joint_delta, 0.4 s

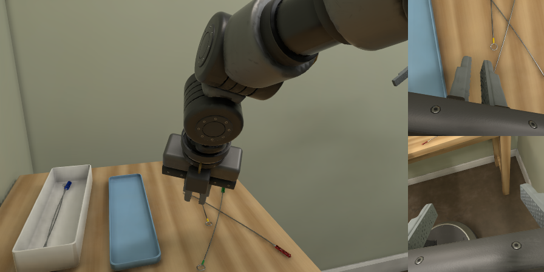R joints 92 34 -56 116 -63 21 -80, 453 -24 232, -2 82 -57, 100 0 -5, 110. L joints 46 133 -64 125 -33 16 -102, 275 617 88, 53 -3 -85, -36 -91 -19, 14. Torso joints 547. Camera -212 743 349, 92 -26 -30, -28 -96 0

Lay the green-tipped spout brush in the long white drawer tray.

R500500500500500499500500 L560522423530540538454500
